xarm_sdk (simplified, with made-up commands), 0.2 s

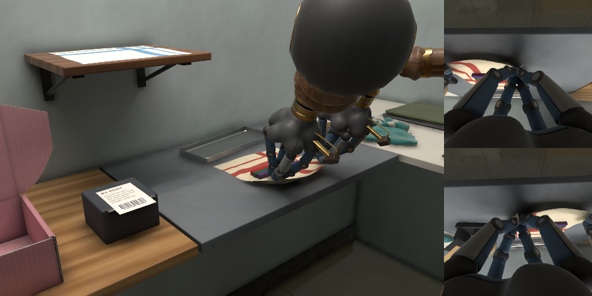R 391 -37 51, 44 4 -90, 62 70 34, 0, tips 0 -8 179, 15 3 180, 2 6 182, -12 1 182. L 390 143 53, 44 -3 -90, -64 69 -34, 0, tips 0 9 181, 14 -1 181, 3 -9 183, -9 -1 183. Base. Camera -232 771 432, 75 -56 -34, -60 -80 -1
right.set_servo_cartesian([391.3, -36.9, 51.3, 159.3, 16.8, 132.1])
right.set_gripper_position(0)
right.move_thumb(0.0, -8.1, 179.5)
right.move_index(15.1, 2.6, 179.6)
right.move_middle(1.6, 6.4, 182.1)
right.move_ring(-11.8, 0.5, 182.3)
left.set_servo_cartesian([390.2, 142.5, 53.0, -159.4, 16.4, -131.4])
left.set_gripper_position(0)
left.move_thumb(0.0, 9.1, 181.1)
left.move_index(14.3, -0.7, 181.1)
left.move_middle(3.0, -8.5, 183.0)
left.move_ring(-8.6, -1.4, 182.9)
base.move(0.0, 0.0, 0.0)

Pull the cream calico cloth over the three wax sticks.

right.set_servo_cartesian([413.4, -36.3, 69.8, 165.2, 12.8, 135.1])
right.move_thumb(0.0, 4.1, 172.4)
right.move_index(-2.1, -0.3, 170.4)
right.move_middle(-0.3, -13.6, 170.9)
right.move_ring(9.8, 0.4, 169.2)
left.set_servo_cartesian([414.2, 143.6, 71.3, -165.5, 11.6, -132.9])
left.move_thumb(0.0, -6.1, 172.2)
left.move_index(-6.8, 0.2, 169.0)
left.move_middle(0.0, 13.5, 170.8)
left.move_ring(15.5, 0.5, 169.9)
base.move(0.0, 0.2, 0.0)
